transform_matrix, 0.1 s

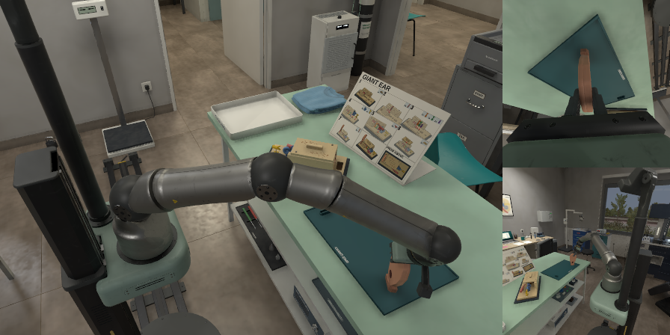R 630 -353 142, 26 43 -87, -86 51 0, 20. Base. Camera 48 -720 920, 31 71 -63, 91 -42 -2
matrix: -0.440 -0.861 0.256 0.630 -0.746 0.509 0.429 -0.353 -0.499 -0.002 -0.866 0.142; gripper: 0.020
base: 0.000 0.000 0.000

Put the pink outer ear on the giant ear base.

matrix: -0.440 -0.861 0.256 0.630 -0.747 0.509 0.429 -0.353 -0.499 -0.003 -0.867 0.146; gripper: 0.000
